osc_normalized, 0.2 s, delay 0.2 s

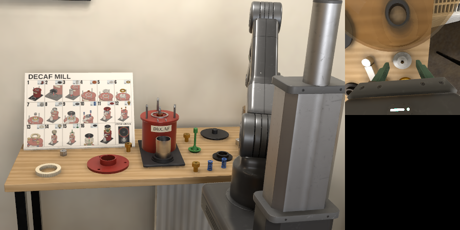R 593 -248 41, 0 0 -100, -1 -100 0, 74. Base. Camera -926 435 652, 93 -18 -32, -18 -98 3

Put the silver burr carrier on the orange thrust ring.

[-0.003, 0.014, -0.074, 0.000, 0.000, 0.000, -0.34, 0.000, 0.000, 0.000]
